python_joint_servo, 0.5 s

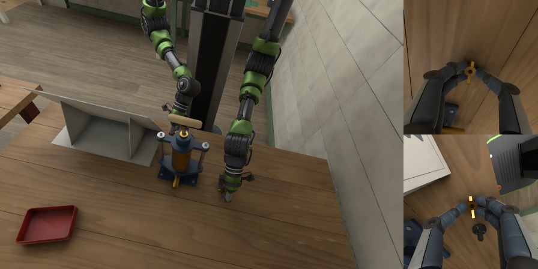R joints -42 -15 95 -38 -64 -109, 353 -60 17, 0 0 -100, -95 30 0, 14, tips 0 -16 146, 12 16 147, -12 15 147. L joints -6 11 68 -18 -42 -152, 585 192 17, 0 0 -100, 98 22 0, 14, tips 0 17 146, 12 -15 147, -12 -13 147. Torso joints 724. Base. Camera 903 57 742, -62 0 -79, -18 97 14
right.servo_j([-0.726, -0.253, 1.664, -0.663, -1.111, -1.895])
right.gripper.move(0.014)
right.move_thumb(0.000, -0.016, 0.146)
right.move_index(0.012, 0.016, 0.147)
right.move_middle(-0.012, 0.015, 0.147)
left.servo_j([-0.101, 0.195, 1.179, -0.310, -0.730, -2.657])
left.gripper.move(0.014)
left.move_thumb(0.000, 0.017, 0.146)
left.move_index(0.012, -0.015, 0.147)
left.move_middle(-0.012, -0.013, 0.147)
torso.move(0.724)
base.move(0.000, 0.000, 0.000)

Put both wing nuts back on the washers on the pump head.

right.servo_j([-0.724, -0.263, 1.733, -0.646, -1.155, -1.936])
right.gripper.move(0.000)
right.move_thumb(0.000, -0.007, 0.143)
right.move_index(0.012, 0.010, 0.145)
right.move_middle(-0.012, 0.010, 0.145)
left.servo_j([-0.102, 0.175, 1.268, -0.289, -0.794, -2.685])
left.gripper.move(0.000)
left.move_thumb(0.000, 0.007, 0.143)
left.move_index(0.012, -0.007, 0.144)
left.move_middle(-0.012, -0.007, 0.144)
